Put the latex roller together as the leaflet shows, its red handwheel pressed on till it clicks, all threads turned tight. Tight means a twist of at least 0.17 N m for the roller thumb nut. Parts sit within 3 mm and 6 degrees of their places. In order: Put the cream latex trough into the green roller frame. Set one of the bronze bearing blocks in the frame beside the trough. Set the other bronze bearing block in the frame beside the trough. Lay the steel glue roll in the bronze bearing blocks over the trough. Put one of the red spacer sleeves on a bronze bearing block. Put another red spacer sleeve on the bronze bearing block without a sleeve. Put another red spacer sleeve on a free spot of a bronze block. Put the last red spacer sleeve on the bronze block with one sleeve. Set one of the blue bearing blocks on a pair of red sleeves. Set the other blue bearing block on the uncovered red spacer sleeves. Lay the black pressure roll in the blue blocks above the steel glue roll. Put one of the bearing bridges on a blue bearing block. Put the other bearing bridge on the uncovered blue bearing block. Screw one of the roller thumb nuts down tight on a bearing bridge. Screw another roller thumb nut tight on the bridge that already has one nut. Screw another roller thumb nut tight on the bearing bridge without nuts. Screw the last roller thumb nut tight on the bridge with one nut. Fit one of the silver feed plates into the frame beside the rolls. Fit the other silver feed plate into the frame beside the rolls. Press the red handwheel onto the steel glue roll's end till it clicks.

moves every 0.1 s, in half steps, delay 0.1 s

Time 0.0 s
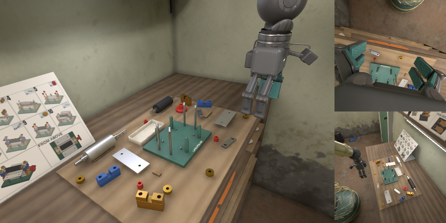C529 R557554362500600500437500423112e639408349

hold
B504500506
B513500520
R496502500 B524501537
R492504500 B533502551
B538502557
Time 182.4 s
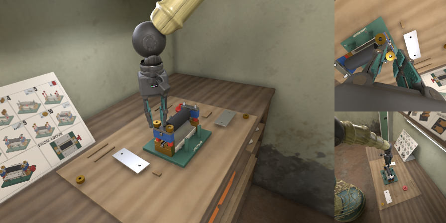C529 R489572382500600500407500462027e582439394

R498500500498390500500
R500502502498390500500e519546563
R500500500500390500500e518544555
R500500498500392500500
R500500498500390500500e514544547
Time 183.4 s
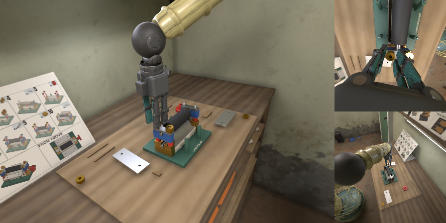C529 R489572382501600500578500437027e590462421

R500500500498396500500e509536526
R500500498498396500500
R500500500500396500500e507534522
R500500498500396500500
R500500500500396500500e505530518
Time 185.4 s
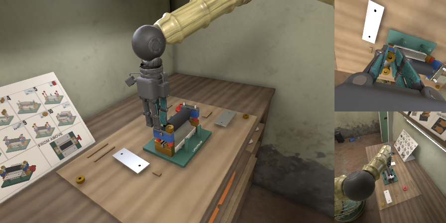C529 R489574382501600500573500569021e592475429

R500500500502604500500
R500500500502604500500e495472484
R500500500502604500500
R500500500500606500500e495470482
R500500500500606500500
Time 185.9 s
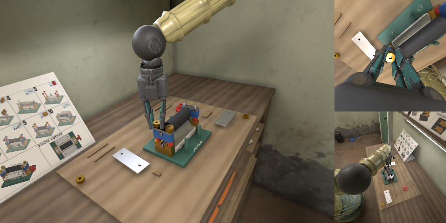C529 R489574382501600499597499477021e591467424

R500500500500604500500e493466476
R500500500502604500500e493466476
R500500500502606498500
R500500500500608498500e488460465
R500500500500610500500e490458464
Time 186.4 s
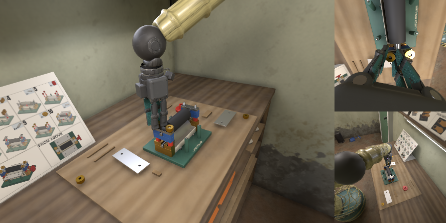C529 R489574382500600499532499405020e588458417

R500498500502610500500e488458459
R500498500502610498500
R500498500500610498500e482456451
R500498500502610498500e482458449
R500498500502610498500
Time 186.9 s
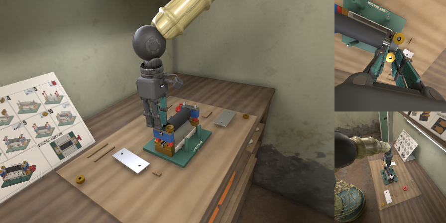C529 R489574382500600499434500425020e585446405

R500498500502610500500
R500498500502610498500e477458433
R500498500502610498500
R502498500502610498500e475464427
R502498498502610498500
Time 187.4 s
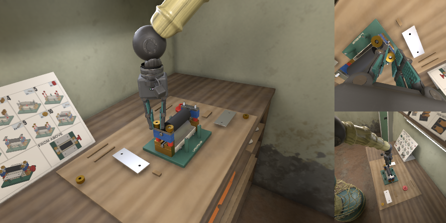C529 R489574382500600499402500520020e579436387

R502498498502610498500
R500498500502586500500e479480439
R500498500502540498500
hold
R502498500500500500500
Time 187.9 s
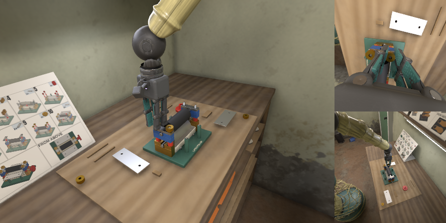C529 R489574382501600500430501572020e574432375

hold
R502494500500500500510
R502488500500500500507
R500488498500474500500
R500494498500428500500
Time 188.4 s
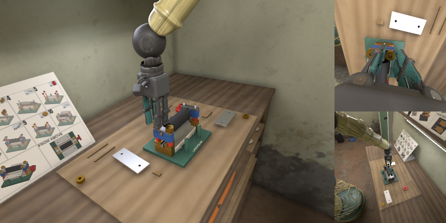C529 R489572382500600500425500566027e576431376

R500500500500400500500e525524569
R500502500500390500500
R500500500500390500500e525534575
R498498498500392500500
R500500500498390500500e523542571
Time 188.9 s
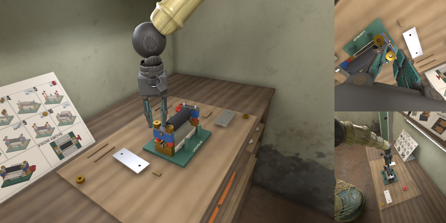C529 R489572382500600500404501472027e582439395

R500500500498390500500
R500500500500390500500e519546561
R500500498500390500500
R500500498500392500500e516546551
R500500500500390500500
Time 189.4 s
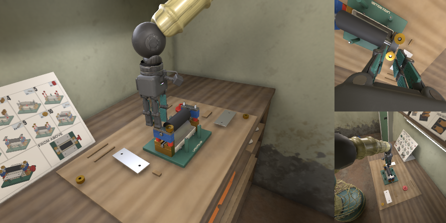C529 R489572382501600500476500403027e587451411

R500500500500390500500e514544543
R500500498500390500500
R500500498498392500500e510540534
R500500500498394500500
R500502500500396500500e509538528
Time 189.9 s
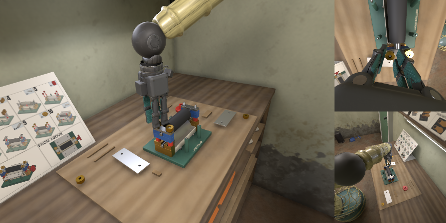C529 R489572382501600499571499429027e590462421

R500500498500394500500
R500500498500394500500e505536522
R498498500500396502500
R500502498500396500500e505534520
R500500498500394500500
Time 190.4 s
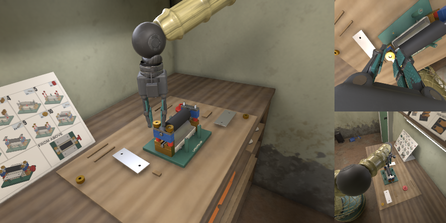C529 R489572382501600500598499522027e592471427

R500500500500396500500
R500498498500396500500e503528514
R500502498500402500500
R500508500500440500500
R500512500500480500500
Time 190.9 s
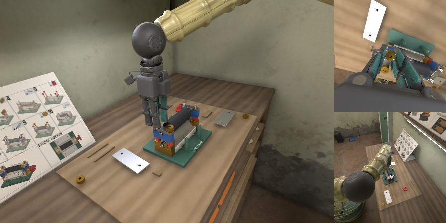C529 R489573382501600500548500588027e592477430

hold
hold
R500500500500500500483
R500500500
hold
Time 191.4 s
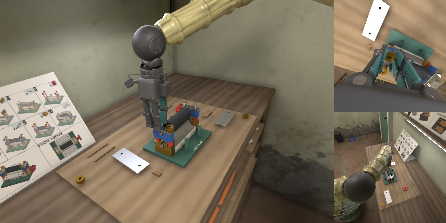C529 R489574382501600500546500589020e592478430

hold
R500498500500508500500
R500498500500544500500e500494498
R500498500500582500500
R500498500500598500500e497478488
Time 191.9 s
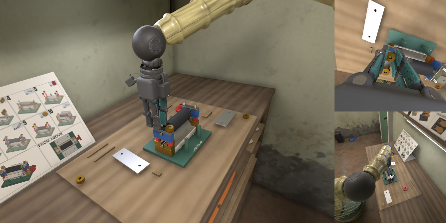C529 R489574382501600500572500569020e592476429

R500498500500602500500
R500498500500604500500e497474486
R500498500502606500500
R500498500502606500500e495470482
R500498500500608500500
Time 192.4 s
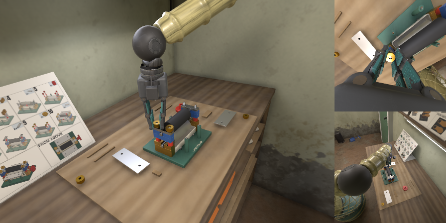C529 R489574382500600500597499478020e591469425

R500498500500606500500
R500498500502608498500e489464473
R500498500502606498500
R500498500500606500500e489462469
R500498500500608500500
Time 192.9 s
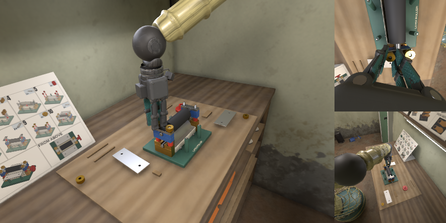C529 R489574382500600499533499406020e589459418

R500498500500608500500e488460463
R500498500500606498500
R500498500500606498500e486460457
R500498500502606498500
R500498500502608498500e482458447
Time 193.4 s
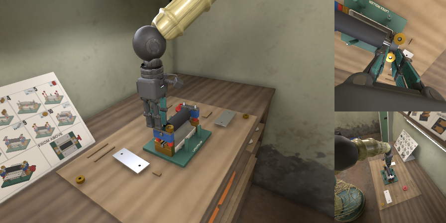C529 R489574382500600499437500422020e585448406

R500498500502608500500
R500498500502608500500e479458439
R500498500502606498500
R500498500500604498500
R500498500502572500500e486476453
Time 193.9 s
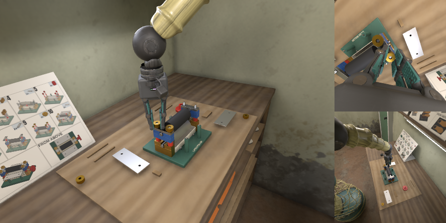C529 R489574382501600499401501512020e579437390

R500498500502530500500
hold
hold
R500498500500548500500
R500498500500586500500
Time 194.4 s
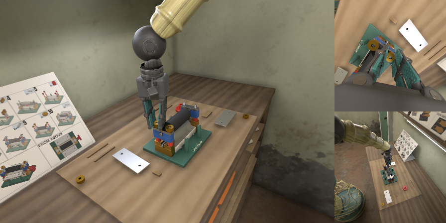C529 R489574382500600499407500536020e578435386

R500498498502566498500
hold
R502498500500508500500
hold
R502498500500508500500
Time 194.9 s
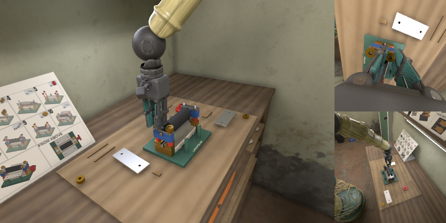C529 R489574382501600500421501562021e576433379

R502498500500546500500e491492472
R502498500502582500500
R500498498502564500500e484488453
R500498498502528498500
R502498500500512500500
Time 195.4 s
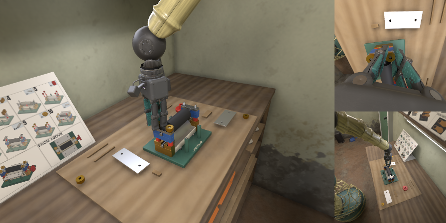C529 R489574382501600500451500587021e573431372

hold
hold
R500500500500546500500
R500500500500586500500e477490437
R500498498502562498500
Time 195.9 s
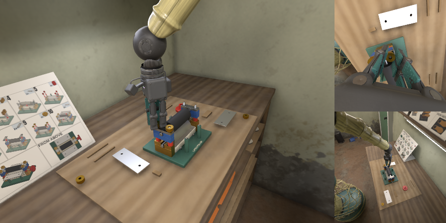C529 R489574383500600499483501598020e571430365

R502498500502524498500
R502498500500506500500
hold
R502498500500502500510
R502492500500502500507
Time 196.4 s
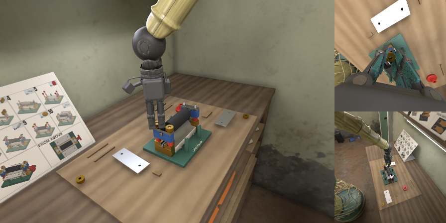C529 R489574383501600500492500600020e570430362

R502486500500494500500e503492484
R500490498500462500500e504496500
R498496498500428500500e514504537
R500502500500408500500
R502500502500396500500e527514575
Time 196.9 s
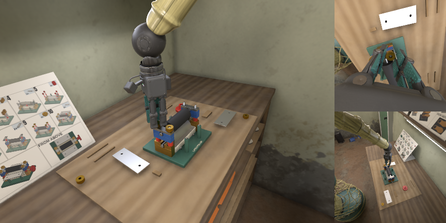C529 R489572383500600500448500585027e573430368

R500498500500392500500
R498498498500392500500e526524581
R500500498500390500500
R500502502498390500500
R500504500498420500500e518530557
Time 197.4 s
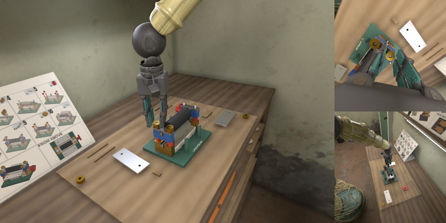C529 R489572383500600500400500498027e580436389

R500510498500464500500
R500510498
hold
hold
R500500500500502500483
